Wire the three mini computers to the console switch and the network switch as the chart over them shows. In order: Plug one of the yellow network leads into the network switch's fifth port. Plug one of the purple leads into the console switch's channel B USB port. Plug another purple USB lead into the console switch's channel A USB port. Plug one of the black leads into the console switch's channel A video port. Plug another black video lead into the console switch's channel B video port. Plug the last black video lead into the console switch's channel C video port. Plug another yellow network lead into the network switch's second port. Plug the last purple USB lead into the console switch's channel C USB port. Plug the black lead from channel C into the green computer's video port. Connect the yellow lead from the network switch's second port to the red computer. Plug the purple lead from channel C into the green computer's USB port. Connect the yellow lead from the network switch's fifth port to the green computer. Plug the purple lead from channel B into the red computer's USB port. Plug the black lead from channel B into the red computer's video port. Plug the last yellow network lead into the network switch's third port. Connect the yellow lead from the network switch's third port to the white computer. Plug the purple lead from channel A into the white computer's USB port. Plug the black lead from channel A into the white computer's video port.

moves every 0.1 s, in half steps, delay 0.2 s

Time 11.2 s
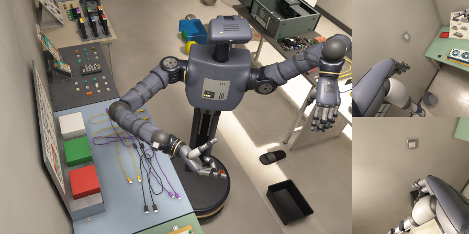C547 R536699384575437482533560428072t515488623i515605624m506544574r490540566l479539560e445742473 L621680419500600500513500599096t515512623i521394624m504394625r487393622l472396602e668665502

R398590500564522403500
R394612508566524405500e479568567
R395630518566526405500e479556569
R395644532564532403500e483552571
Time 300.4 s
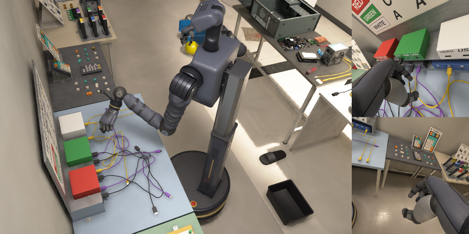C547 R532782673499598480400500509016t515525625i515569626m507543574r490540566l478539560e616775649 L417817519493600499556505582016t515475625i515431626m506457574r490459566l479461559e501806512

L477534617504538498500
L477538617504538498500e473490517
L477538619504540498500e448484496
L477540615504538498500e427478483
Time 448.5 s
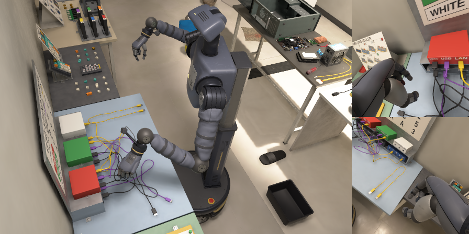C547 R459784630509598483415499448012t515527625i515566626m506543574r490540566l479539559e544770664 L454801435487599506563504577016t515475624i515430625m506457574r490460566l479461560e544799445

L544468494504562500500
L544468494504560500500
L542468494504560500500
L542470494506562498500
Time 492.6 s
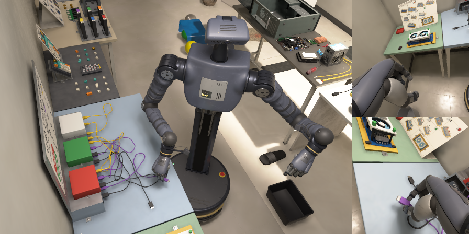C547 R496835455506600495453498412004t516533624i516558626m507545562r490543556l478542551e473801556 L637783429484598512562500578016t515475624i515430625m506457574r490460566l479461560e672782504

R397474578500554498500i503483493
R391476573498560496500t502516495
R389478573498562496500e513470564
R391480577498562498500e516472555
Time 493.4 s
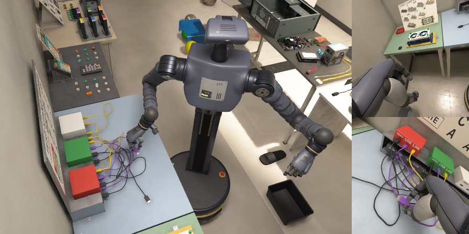C547 R454823490503599487404499472004t516532624i516557625m507545562r490543556l478542551e478788585 L637783429484598512562500578016t515475624i515430625m506457574r490460566l479461560e672782504

R412488596496568500500e543502514
R418490600496570500500e540506504
R424492601496568502500e538508498
R430492601498568502500e530514491
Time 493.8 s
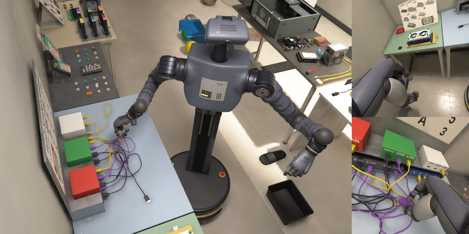C547 R435820510497598483402500520004t516532624i516557625m507545562r490543556l478542551e487788590 L637783429484598512562500578016t515475624i515430625m506457574r490460566l479461560e672782504

R432494599498568502500e517518483
R436498587498564502500t501517495i503484494e503522474
R441502571498560502500e489524466
R452506542500552502500e474526459
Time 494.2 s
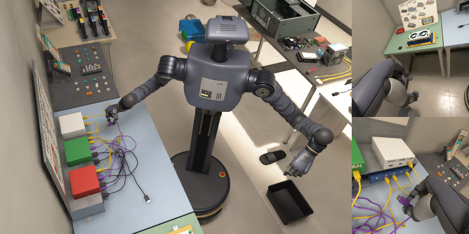C547 R420818531487598484423500564004t516532624i516557625m507545562r490543556l478542551e491791586 L637783429484598512562500578016t515475624i515430625m506457574r490460566l479461560e672782504

R461510516500542502500t500517494
R472510501500530502500
R482508495502520500500
R490504496502510500500
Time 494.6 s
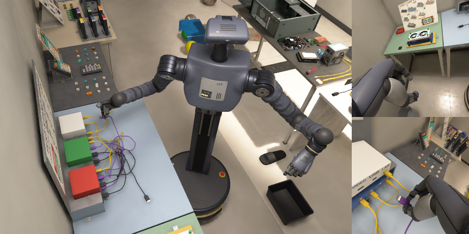C547 R410819539481597488449500586004t516532624i516558626m507545562r490543556l478542551e485796578 L637783429484598512562500578016t515475624i515430625m506457574r490460566l479461560e672782504

hold
hold
hold
Rt502516495
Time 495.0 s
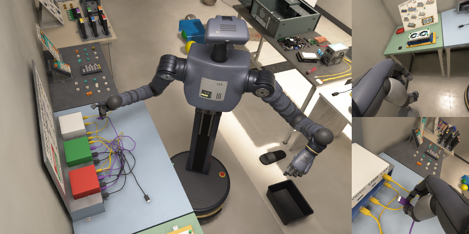C547 R408820539480597490455500589004t515533624i516558626m507545562r490543556l478542551e483797575 L637783429484598512562500578016t515475624i515430625m506457574r490460566l479461560e672782504

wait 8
Rt503516495
hold
hold
hold
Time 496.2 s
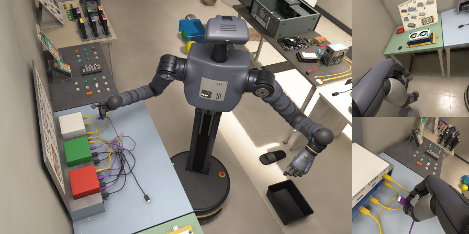C547 R408820539480597490455500589004t515533624i516558626m507545562r490543556l478542551e484796575 L637783429484598512562500578016t515475624i515430625m506457574r490460566l479461560e672782504

hold
hold
hold
hold
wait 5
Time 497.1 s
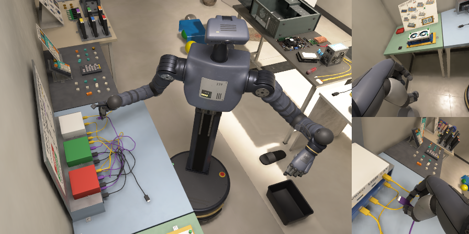C547 R408820539480597490455500589004t516532624i516558626m507545562r490543556l478542551e484797575 L637783429484598512562500578016t515475624i515430625m506457574r490460566l479461560e672782504

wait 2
R484506493502504500500
R465512485502510502500
R453514480504512502500
R447514480504512502500
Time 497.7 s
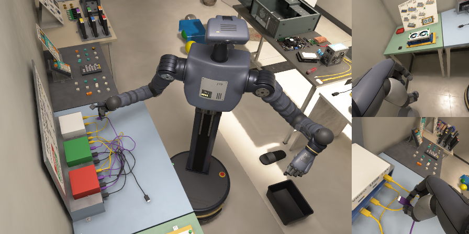C547 R406821538480598492457499590004t516532624i516558626m507545562r490543556l478542551e482797574 L637783429484598512562500578016t515475624i515430625m506457574r490460566l479461560e672782504

R453512482502508502500e457498470
R463508486502506502500
R474504491
R484502493
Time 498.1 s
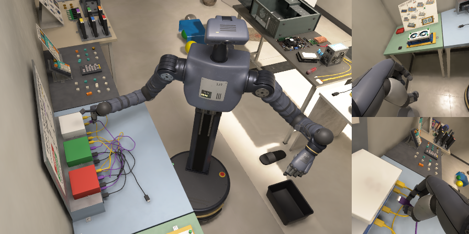C547 R395824534478597495464496593004t516532624i516558626m507545562r490543556l478542551e473798566 L637783429484598512562500578016t515475624i515430625m506457574r490460566l479461560e672782504

R492500496
hold
hold
hold
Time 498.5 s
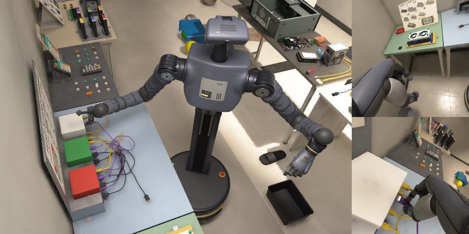C547 R392824533478597496465496593004t516532624i516558626m507545562r490543556l478542551e470797564 L637783429484598512562500578016t515475624i515430625m506457574r490460566l479461560e672782504

hold
hold
hold
hold
R500500500
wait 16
R498500498
R498500494
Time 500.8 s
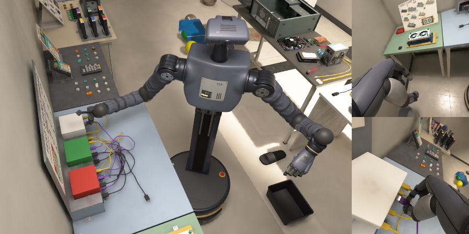C547 R392824533478597496465496593004t516532624i516558626m507545562r490543556l478542551e470797564 L637783429484598512562500578016t515475624i515430625m506457574r490460566l479461560e672782504

R496498494
R494500498
R494500498
R494500498
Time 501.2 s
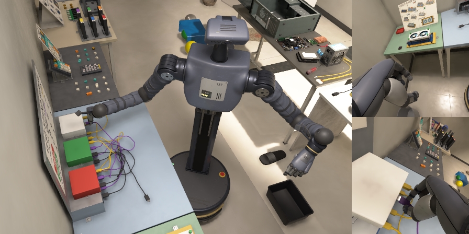C547 R391824532478597496465496593004t516532624i516558626m507545562r490543556l478542551e469797563 L637783429484598512562500578016t515475624i515430625m506457574r490460566l479461560e672782504

R494500498
R494500498
R494500496
hold
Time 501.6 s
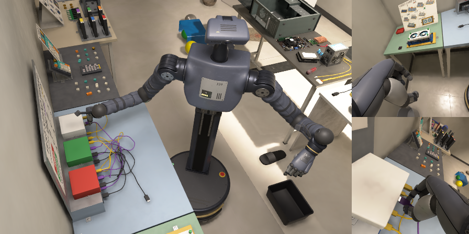C547 R391824532478597496465496594004t515533624i516558626m507545562r490543556l478542551e468797563 L637783429484598512562500578016t515475624i515430625m506457574r490460566l479461560e672782504

hold
R496498496502500496500t505520493i503480492m500500501
R496496494504500492500t506530487i505470485l500500501
R494496494505502488500t506532485i506468483
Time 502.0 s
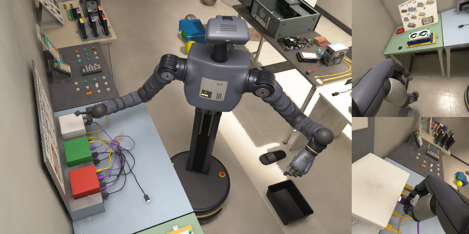C547 R390824532478598496465496594004t514533624i516558626m507545562r490543556l478542551e468797562 L637783429484598512562500578016t515475624i515430625m506457574r490460566l479461560e672782504

R492496496507502488500t506533485i507467483
R492496494506502490500
R492498494504500490500t506532485e489500474
R492498494504500492500e499508468
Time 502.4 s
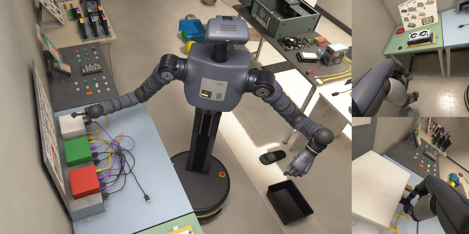C547 R390823531488599502466494594003t514534624i516558626m507545563r490543556l478542551e463796559 L637783429484598512562500578016t515475624i515430625m506457574r490460566l479461560e672782504

R492498492e501510468
R490500490e499506478
R486502491
R484502489
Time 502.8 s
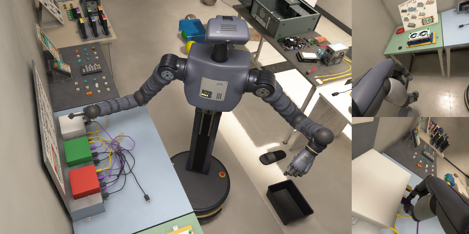C547 R390823531492600503466494594003t514535623i516559626m507545563r490543556l478542551e463797554 L637783429484598512562500578016t515475624i515430625m506457574r490460566l479461560e672782504

R484500489
R481500487
R479502487t508530487l500500499
R481502485
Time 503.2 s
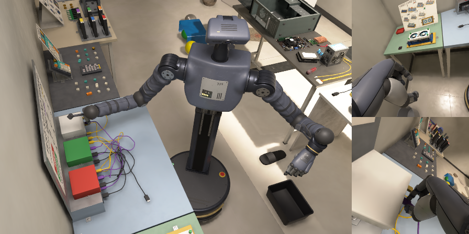C547 R389823531492600504467494594002t513535623i515559626m507545563r490543556l478542551e462797553 L638783430484598512562501578016t515475624i515430625m506457574r490460566l479461560e672782504

R488502489500498500500t506530486i507465481
hold
hold
R494500494t505522491i505472487
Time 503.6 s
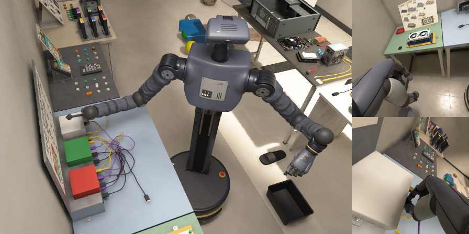C547 R388823530492600504467493594002t511536623i515560626m507545563r490543556l478542551e461797552 L638783430484598512562501578016t515475624i515430625m506457574r490460566l479461560e672782504

R498500500500500500500t502508498i502490497
R498500500t500499500i500501500
R500500498t500498500i499502500
Rt500497500i499503500
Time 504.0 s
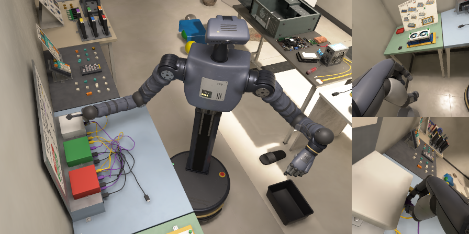C547 R388823530492600505467493594004t511535623i516561627m507545563r490543556l478542551e462797552 L637783429484598512562500578016t515475624i515430625m506457574r490460566l479461560e672782504

Rt500496500i499503500e506504494
R502494500t502489500i500510498m500499505r500498504l501499504e513510481
R508484504500498500500t503491501i500508499m500500505l500499503e521516475
R520476507500490500500i500504499m499500505r500498507l501498506e528516495
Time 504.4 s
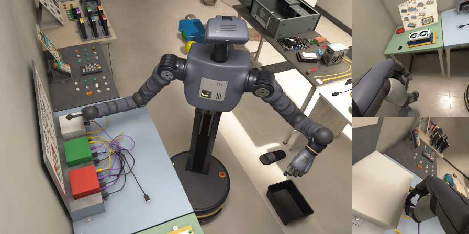C547 R388823530492600504467493594009t511531623i515565627m507545563r490543556l478542551e462797551 L637783429484598512562500578016t515475624i515430625m506457574r490460566l479461560e672782504

R532472511500480500500m499500505r500500504l500499502e535514515
R545472512500468500500m499499505r500500504l500500502e553518524
R554476506500458500500t501500500m500500502l500500502e563518533
R569482473500452500500m500500502r500500502e562514535
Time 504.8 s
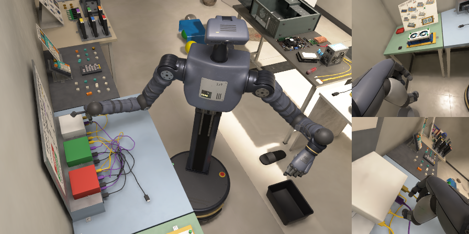C547 R395816532492600503453494588020t514523624i515571626m506544571r490541563l478540556e471801551 L637783429485598512562500578016t515475624i515430625m506457574r490460566l479461560e672782504

R579490435500450500500i500499500m500500502r500500502e551510528
R580496411498452498500m500500502l501500502e539508514
R578500403498454498500m500500502r500499501e528506501
R578502401498456498500e522508491
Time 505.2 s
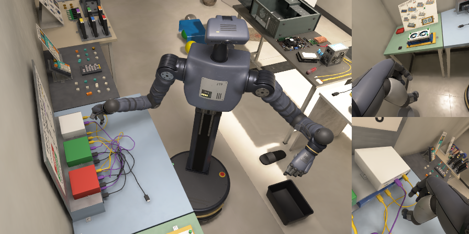C547 R411814520491600499425494566019t515523624i515571626m506544573r490541565l478540558e482804557 L637783429484598512562500578016t515475624i515430625m506457574r490460566l479461560e672782504

R576504401498458498500l500499501e513508485
R576508399498458496500e509506482
R576512399498458496500e507506478
R576514399498458498500e495502480
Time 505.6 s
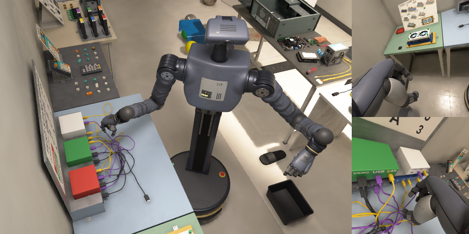C547 R427814498493600496408495538019t515523624i515571626m506544574r490540566l479539560e486805555 L637783429484598512562500578016t515475624i515430625m506457574r490460566l479461560e672782504

R576518399498458498500e489502476
R574522401500458496500
R574526401500456496500
R574530401498458498500
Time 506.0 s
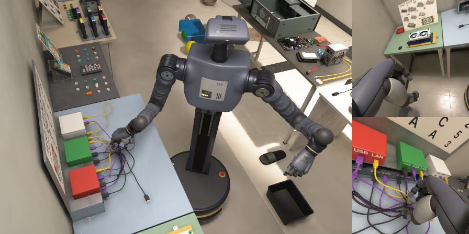C547 R444818477496600494400497508019t515523624i515571626m506544574r490540566l478539560e485806549 L637783429484598512562500578016t515475624i515430625m506457574r490460566l479461560e672782504

R574534401498458498500
R574536401500458498500e498502456
R572536403500460496500e482498453
R564540411500462496500e486498455
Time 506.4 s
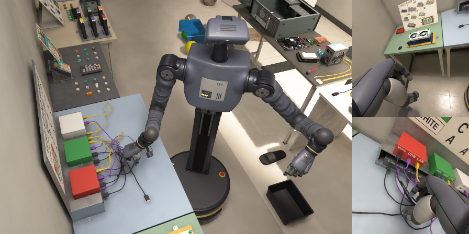C547 R458824458499600493402498480019t515523624i515571626m506544574r490540566l478539560e487807542 L637783429484598512562500578016t515475624i515430625m506457574r490460566l479461560e672782504

R555546422500466498500e494498462
R540554444500476498500e489496476
R521558469498488498500e490498492
R505552488498496500500e496500504
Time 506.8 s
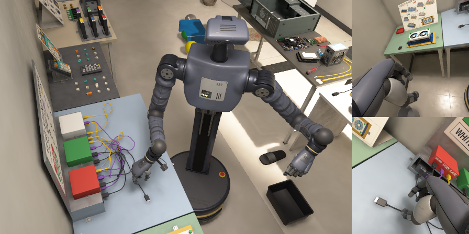C547 R472834439503600494411500453019t515523624i515571626m506544574r490540566l478539560e484807531 L637783429484598512562500578016t515475624i515430625m506457574r490460566l479461560e672782504

R502538496
R498520500
hold
hold
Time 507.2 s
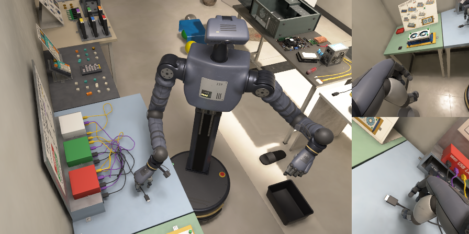C547 R473842437503600494412499452019t515523624i515571626m506544574r490540566l478539560e484807532 L637783429484598512562500578016t515475624i515430625m506457574r490460566l479461560e672782504

R500500500
R500502498
R504514492
R507524484
R509524482502500498500e499500482
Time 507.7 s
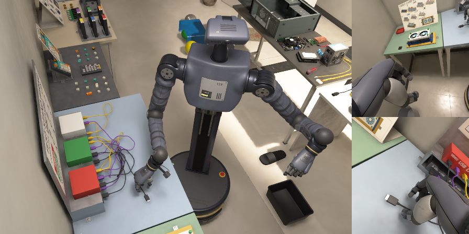C547 R473843437503600494412499452019t515523624i515571626m506544574r490540566l478539560e484807532 L637783429484598512562500578016t515475624i515430625m506457574r490460566l479461560e672782504

R509518480e491496480
R507518486e489496484
R504518492e490496490
R502518498e492498496
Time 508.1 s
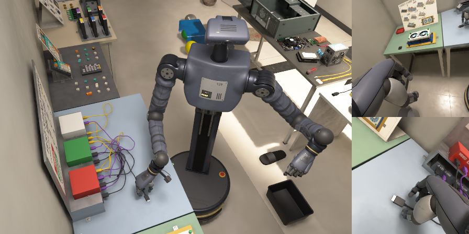C547 R475847433504600494412501452019t515523624i515571626m506544574r490540566l478539560e484806528 L637783429484598512562500578016t515475624i515430625m506457574r490460566l479461560e672782504

R500516498
R500514500
R500512500
hold
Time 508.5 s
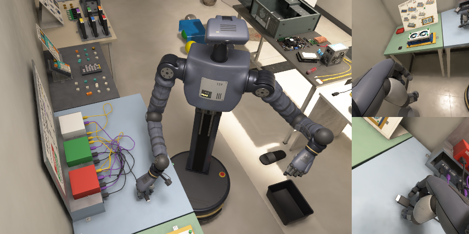C547 R476851432504600494412501452019t515523624i515571626m506544574r490540566l478539560e482806527 L637783429484598512562500578016t515475624i515430625m506457574r490460566l479461560e672782504

hold
hold
Rt500504500i500496500
Rt500505500i500495500
hold
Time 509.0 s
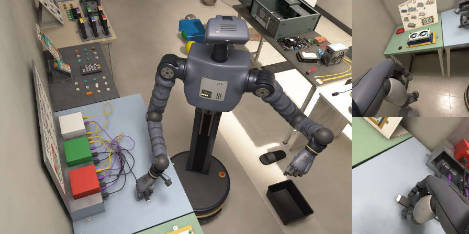C547 R476852432503600494412500452019t515523624i515570625m506544574r490540566l478539560e483806527 L637783429484598512562500578016t515475624i515430625m506457574r490460566l479461560e672782504

Rt500504500i500494500
Rt500504500i501493500
Rt500504500i501493499
Rt500504500i501491499
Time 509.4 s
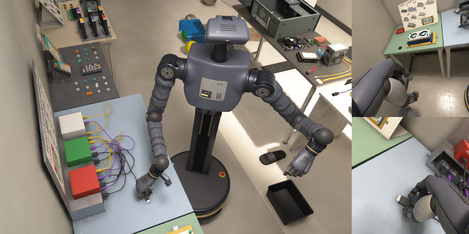C547 R475852431503600493412500452012t515529624i515568626m506544574r490540566l478539560e483806527 L637783429484598512562500578016t515475624i515430625m506457574r490460566l479461560e672782504

Rt500504500i501492499
Rt500505498i501493498m500500499
Rt502517494i503481493m500500497r500500498l501501498
Rt503529487i505470486r500500497
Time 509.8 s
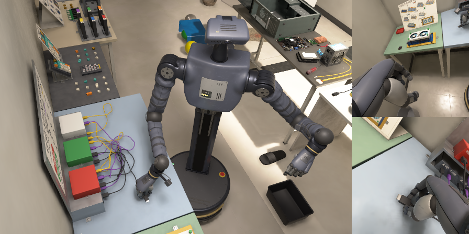C547 R475852431503600493412500452007t515532625i515564626m506544575r490540566l478539560e483806527 L637783429484598512562500578016t515475624i515430625m506457574r490460566l479461560e672782504

Rt504532486i506469485m500500497l501500497
Ri506469485m500500497r500500497l501500497
R502500502m500500497r500500497
R500494502t504531486m500500497r500500497l500500498
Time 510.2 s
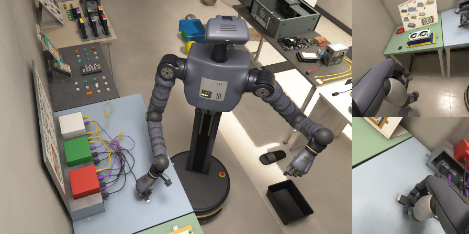C547 R475852432503600494412500452005t515534624i516562625m506544571r490540563l479539557e483806527 L637783429484598512562500578016t515475624i515430625m506457574r490460566l479461560e672782504

R500484500500500500500m500500497r500500497l500500498
R500476500
R500470500m500500497r500501497l500501498
R500470500
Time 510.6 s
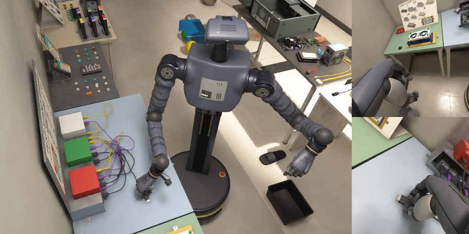C547 R476851432504600494412500452005t515534624i515562625m506544568r490540560l479539555e483806527 L637783429484598512562500578016t515475624i515430625m506457574r490460566l479461560e672782504

R500480498m500500497l500501498
hold
Rm500501498r499501499l500501499
hold
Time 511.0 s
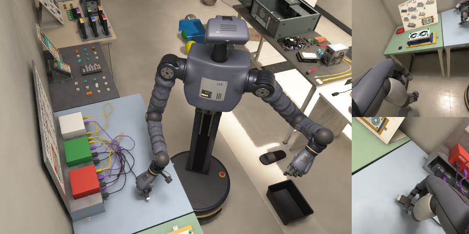C547 R476845432503600494412500452005t515534624i515562625m506544564r491541557l479541552e482806527 L637783429484598512562500578016t515475624i515430625m506457574r490460566l479461560e672782504

R498496502t504528488i506471487r499501499l500501499
R496482506500502500500t503524490i505475489r500502499
R493468512500504500500t503522491i504477491
R481462533498512500500t502520493i504480493
R466464555498522498500t502518493i503481493
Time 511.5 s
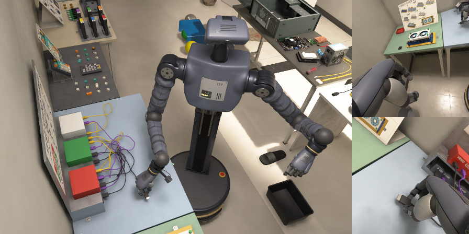C547 R475843432503600494412500452005t515533624i515562625m507545563r490542556l478542551e482806527 L637783429484598512562500578016t515475624i515430625m506457574r490460566l479461560e672782504

R453466578498532498500t502517494i503482493e490500554
R446466594496538498500t502516495i503482494e491498564
R442464603496540498500i503483494
R438464605496542500500t501516495
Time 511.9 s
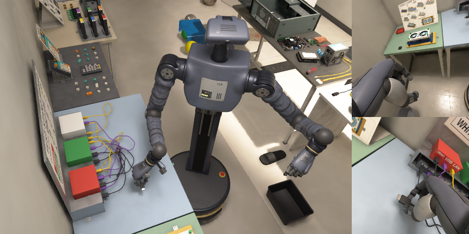C547 R467834446503600491405500470006t516533624i515562625m507545563r490543556l478542551e480806538 L637783429484598512562500578016t515475624i515430625m506457574r490460566l479461560e672782504

R438466605496544500500i501484495
R438470605496544500500
R438474607498544500500e507488564
R438476607498544500500t502515495e507486562
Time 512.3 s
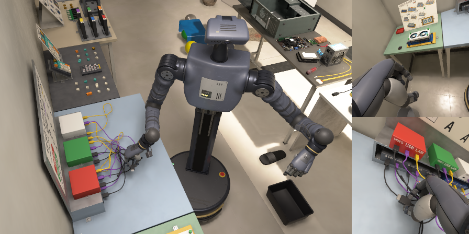C547 R454827468500599486400500501006t515533624i515562625m507545563r490543556l478542551e482804553 L637783429484598512562500578016t515475624i515430625m506457574r490460566l479461560e672782504

R438480607496544502500t501515495e515484559
R439484609496544502500e522486557
R437486609498544502500e524486551
R437488609498544502500e524486543
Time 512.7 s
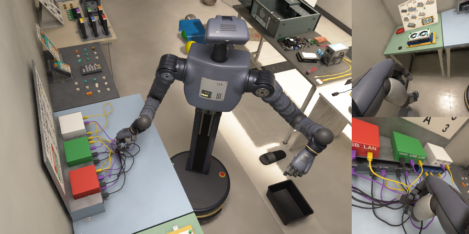C547 R443822488496599484404501529006t516533624i515563626m507545563r490543556l478542551e484802564 L637783429484598512562500578016t515475624i515430625m506457574r490460566l479461560e672782504

R437492609496546504500e524486537
R436494607496546504500e521490527
R438496595498546504500e510496510
R441498581500544504500e498502494
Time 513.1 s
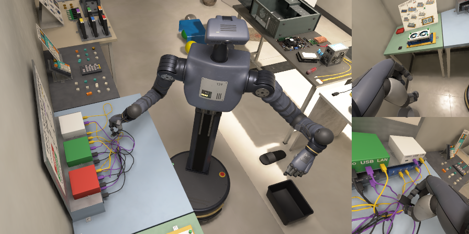C547 R427819515488598483422501562006t516533624i515563626m507545563r490543556l478542551e490798575 L637783429484598512562500578016t515475624i515430625m506457574r490460566l479461560e672782504

R450504548500540502500e485510475
R459508520500536502500e474514461
R470508501500528502500
R482508495502518500500
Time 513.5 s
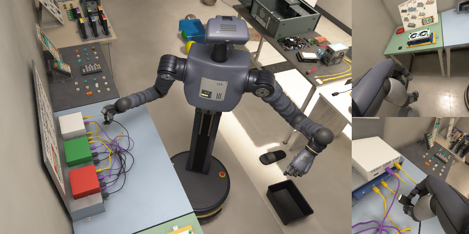C547 R416819530482597487445501583006t516533624i515563626m507545563r490543556l478542551e488800571 L637783429484598512562500578016t515475624i515430625m506457574r490460566l479461560e672782504

R492504494502510500500
hold
hold
hold
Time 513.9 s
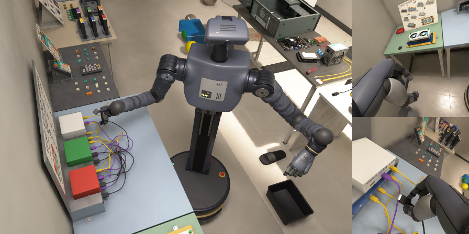C547 R412821529480597490455500589006t516533624i515563626m507545563r490543556l478542551e485801567 L637783429484598512562500578016t515475624i515430625m506457574r490460566l479461560e672782504

R484504491502504500500
R465510481502508502500
R453514476504510502500
R449514474504510502500
